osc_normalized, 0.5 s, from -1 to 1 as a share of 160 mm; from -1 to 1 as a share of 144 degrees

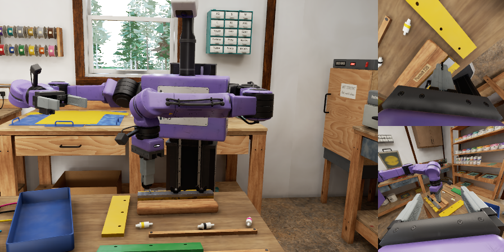R 482 -267 274, 32 95 -7, 95 -31 5, 94. L 522 -21 77, 0 0 -100, -66 -75 0, 3. Camera 1383 243 413, -97 -17 -20, -17 98 2

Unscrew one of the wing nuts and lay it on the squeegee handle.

[0.000, 0.000, 0.000, 0.000, 0.000, 0.000, -1.00, 0.051, -0.006, -0.115, 0.001, 0.001, -0.152, 1.00]
